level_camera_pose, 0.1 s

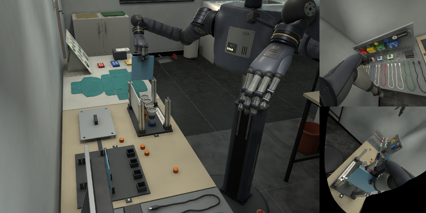R -90 525 1511, -6 99 -9, 31 -7 -95, 0, tips 15 42 124, 23 54 125, 6 54 126, -10 43 56, -22 41 51. L 237 313 615, 0 100 0, 70 0 71, 96, tips 15 12 123, 21 -106 124, 4 -106 125, -13 -107 122, -28 -104 102. Base. Camera 1638, 0 48 88, 100 -1 0
R478631628494599491531493405000t500500500i500500500m500500500r500500500l500500500 L559578404500600500570500571096t500500500i500500500m500500500r500500500l500500500 B500500500

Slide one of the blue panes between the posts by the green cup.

R478632628494599491531493405000t508548464i494474484m497473482
